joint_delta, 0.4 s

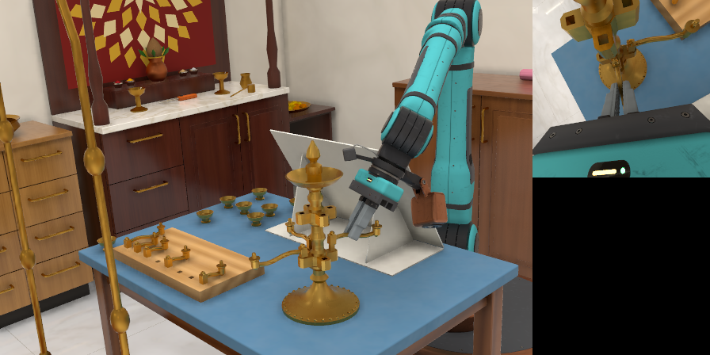R joints -47 -10 122 -33 46 -118, 504 352 143, 57 4 -82, 7 -100 0, 8. Base. Camera 1002 1486 642, -27 -92 -29, -95 30 -7

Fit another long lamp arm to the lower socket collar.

R501503510496488507492 B500500500
